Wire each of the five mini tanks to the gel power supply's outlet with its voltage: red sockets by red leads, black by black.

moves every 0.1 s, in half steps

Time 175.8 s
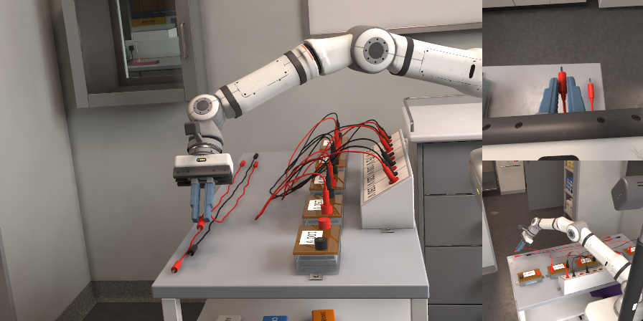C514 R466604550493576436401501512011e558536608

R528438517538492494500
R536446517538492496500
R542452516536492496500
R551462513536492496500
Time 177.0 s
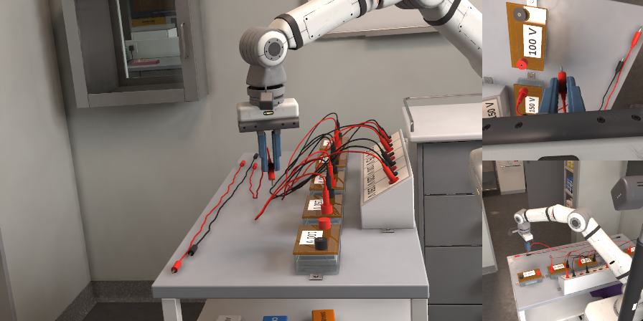C514 R503585557499599510400500495011e582505594

R574492507537492500500
R570498506538492502500
R568502504538492502500
R561514504536492505500
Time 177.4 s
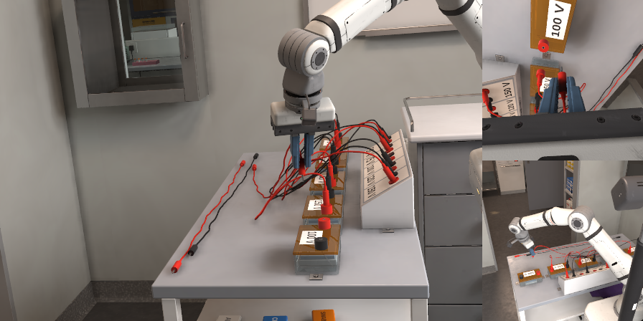C514 R517585558496593536401500489011e591499588

R554528506536494505500
R539554506534494503500
R526574505530494502500
R516576504519496501500
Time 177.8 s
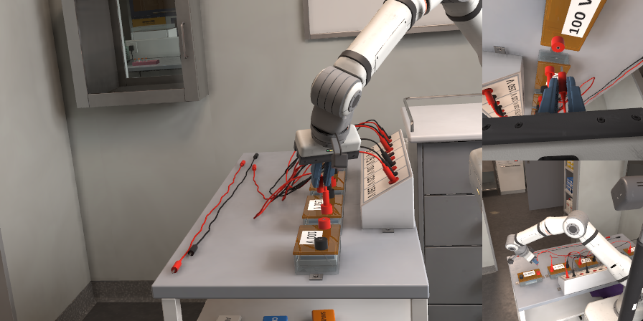C514 R525597560491582556401500484011e593502580

R508560500509498502500
R502534501
hold
R500500500
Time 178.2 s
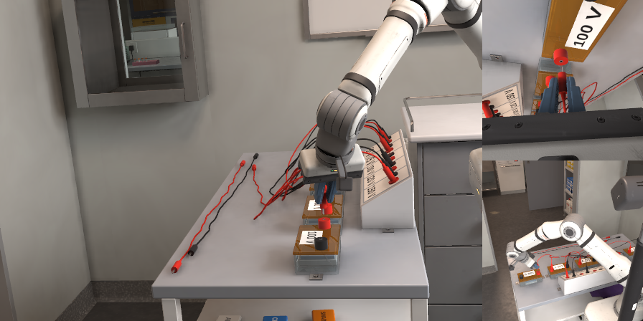C514 R525603560490581558401499484011e592506577

hold
hold
R500506500
R500514500
R500518500
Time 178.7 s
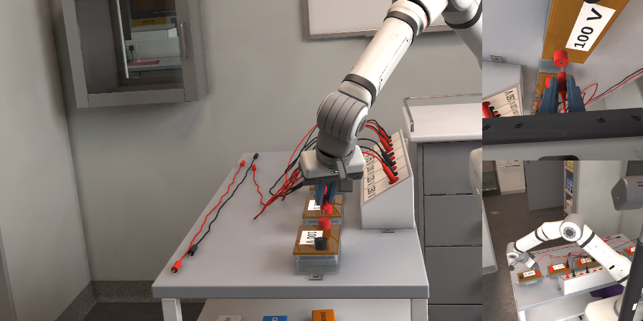C514 R525604560490581558401499484011e591507577

R499518498
R500518500
R500516500
R500518500
